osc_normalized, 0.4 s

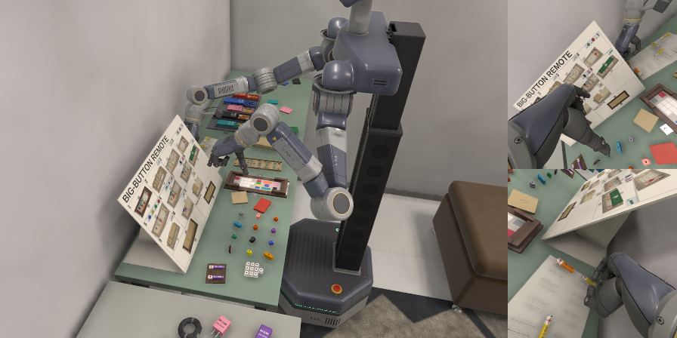R 588 103 45, -2 -9 -100, 18 98 -9, 4, tips 18 33 106, 18 61 108, 7 44 74, -10 40 66, -21 39 59. L 390 329 203, 1 0 -100, -99 10 -1, 72, tips 15 12 123, 15 -106 124, 6 -44 74, -10 -40 66, -22 -39 60. Base. Camera 164 1177 915, 13 -76 -63, -98 -19 3

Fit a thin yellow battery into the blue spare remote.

[0.033, 0.105, -0.082, -0.003, 0.002, -0.006, 0.91, 0.000, 0.000, 0.000, 0.000, 0.000, 0.000, 0.000, 0.000, 0.000, 0.000, 0.000, 0.000, 0.000, 0.000, 0.000, -0.001, -0.003, 0.001, 0.000, 0.000, 0.000, -0.50, 0.000, 0.000, 0.000, 0.000, 0.000, 0.000, 0.000, 0.000, 0.000, 0.000, 0.000, 0.000, 0.000, 0.000, 0.000, 0.000, 0.000, 0.000]
